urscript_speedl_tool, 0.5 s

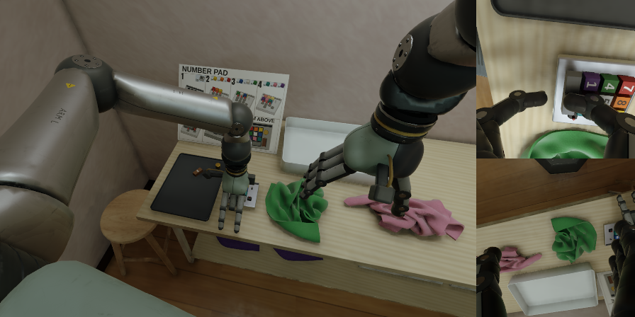R 193 324 213, 0 100 0, -93 0 35, 126, tips 0 -75 145, 23 74 147, 0 74 147, -23 74 147. L -7 618 383, -1 100 -6, 20 6 98, 16, tips 0 17 128, 23 -102 129, 0 -16 131, -23 -102 129. Base. Camera 1454, 0 74 68, 100 0 0

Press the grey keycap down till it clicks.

speedl(in_tool([0.000, -0.001, 0.000, 0.00, 0.00, 0.00]), a=5) # right
rq_move(0) # right
set_thumb([0.000, 0.000, 0.000]) # right
set_index([0.000, 0.000, 0.000]) # right
set_middle([0.000, 0.000, 0.000]) # right
set_ring([0.000, 0.000, 0.000]) # right
speedl(in_tool([0.007, 0.001, -0.023, 0.00, 0.01, -0.10]), a=5) # left
rq_move(170) # left
set_thumb([0.000, 0.031, 0.003]) # left
set_index([0.000, 0.000, 0.000]) # left
set_middle([0.000, -0.022, 0.000]) # left
set_ring([0.000, 0.000, 0.000]) # left
set_base([0.000, 0.000, 0.000])
